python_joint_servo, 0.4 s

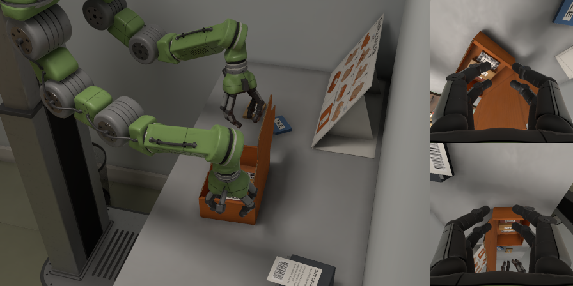R joints 18 17 53 39 133 150 -78, 572 -298 184, -2 26 -97, -100 -6 1, 38, tips 18 -27 147, 18 27 147, -18 27 147, -18 -28 147. L joints -13 -15 64 68 57 -131 -74, 509 57 165, 17 -20 -97, 75 66 0, 35, tips 18 26 147, 18 -26 147, -18 -26 147, -18 25 146. Torso joints 743. Base. Camera 867 -1279 1253, -24 72 -65, 96 29 -4
right.servo_j([0.321, 0.300, 0.921, 0.672, 2.323, 2.620, -1.364])
right.gripper.move(0.038)
right.move_thumb(0.018, -0.027, 0.147)
right.move_index(0.018, 0.027, 0.147)
right.move_middle(-0.018, 0.027, 0.147)
right.move_ring(-0.018, -0.028, 0.147)
left.servo_j([-0.232, -0.267, 1.119, 1.185, 0.995, -2.295, -1.293])
left.gripper.move(0.035)
left.move_thumb(0.018, 0.026, 0.147)
left.move_index(0.018, -0.026, 0.147)
left.move_middle(-0.018, -0.026, 0.147)
left.move_ring(-0.018, 0.025, 0.146)
torso.move(0.743)
base.move(0.000, 0.000, 0.000)

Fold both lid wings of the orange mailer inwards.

right.servo_j([0.297, 0.406, 0.816, 0.658, 2.365, 2.570, -1.294])
right.gripper.move(0.037)
right.move_thumb(0.018, -0.026, 0.147)
right.move_index(0.018, 0.028, 0.147)
right.move_ring(-0.018, -0.027, 0.147)
left.servo_j([-0.030, -0.101, 1.104, 1.021, 1.264, -2.511, -1.735])
left.gripper.move(0.037)
left.move_index(0.018, -0.027, 0.147)
left.move_middle(-0.018, -0.027, 0.147)
left.move_ring(-0.018, 0.026, 0.146)
